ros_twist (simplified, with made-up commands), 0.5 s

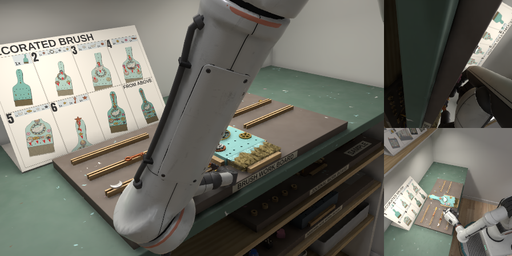R 440 -248 843, -35 -89 -28, 92 -38 6, 22, tips 24 37 155, 24 98 156, 9 63 94, -14 59 84, -31 58 76. Base. Camera 183 320 1205, 44 -80 -41, -89 -46 -4

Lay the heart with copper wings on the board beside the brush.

twist: {linear: {x: 0.007, y: 0.016, z: -0.001}, angular: {x: 0.00, y: 0.00, z: 0.00}}
gripper: {position: 0.018}
thumb: {thumb_x: 0.000, thumb_y: 0.000, thumb_z: 0.000}
index: {index_x: 0.000, index_y: 0.000, index_z: 0.000}
middle: {middle_x: 0.000, middle_y: 0.000, middle_z: 0.000}
ring: {ring_x: 0.000, ring_y: 0.000, ring_z: 0.000}
little: {little_x: 0.000, little_y: 0.000, little_z: 0.000}
cmd_vel: {linear: {x: 0.000, y: 0.000}, angular: {z: 0.000}}
